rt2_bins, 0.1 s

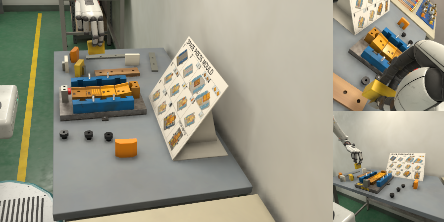R 520 250 170, 1 1 -100, 9 -100 -1, 19, tips 21 45 177, 34 86 178, 9 87 178, -14 60 80, -31 59 73. Base. Camera 409 -1281 750, 24 82 -52, 97 -25 6

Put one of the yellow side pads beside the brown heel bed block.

0 119 106 128 129 128 125 247 128 128 128 128 128 128 128 128 128 128 128 128 128 128 128 128 128 128
